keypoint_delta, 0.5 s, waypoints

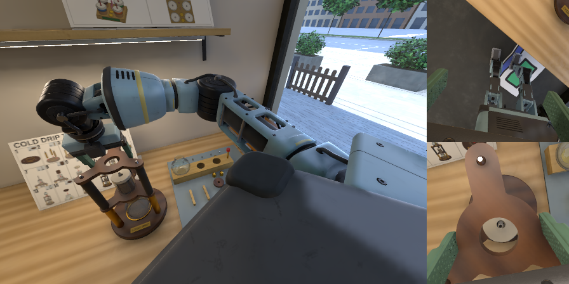R -307 325 331, -9 97 24, 92 -1 40, 91. L -323 167 -23, 0 100 0, 64 0 77, 110. Base. Head -50 38. Camera 635, 0 62 79, 100 0 0

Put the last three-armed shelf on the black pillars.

R500502501487500494513501505 L500500500 E500500
